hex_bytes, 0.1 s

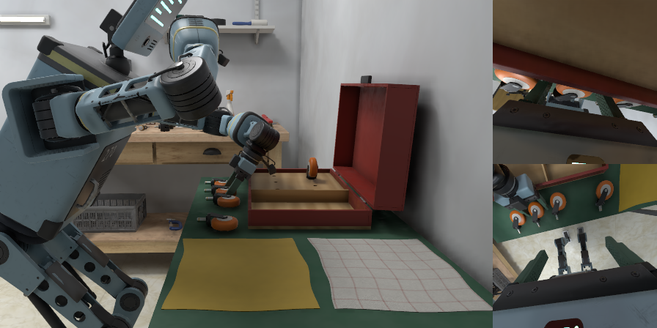R -141 77 1083, 0 100 0, 2 0 -100, 110. L -60 333 1232, -55 83 -5, 9 0 -100, 79. Base. Camera 1150, 0 19 98, 100 0 0

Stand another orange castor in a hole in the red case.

80080080080080080000080080080080080080080C800800800
